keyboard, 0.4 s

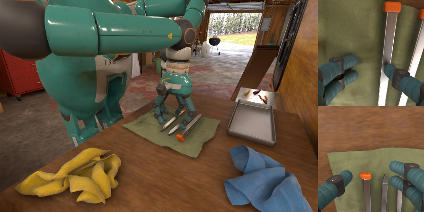R 49 246 440, -1 100 1, -85 -1 52, 50, tips 0 -34 146, 12 33 147, -12 33 147. L 58 312 627, 6 100 -5, 85 -8 -52, 34, tips 0 26 146, 12 -25 147, -12 -25 147. Base. Camera 1138, 1 41 91, 100 -3 0

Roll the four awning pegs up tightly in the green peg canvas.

L> d6 r2 s5 x8 thumb 0 -3 0 index 0 3 0 middle 0 3 0
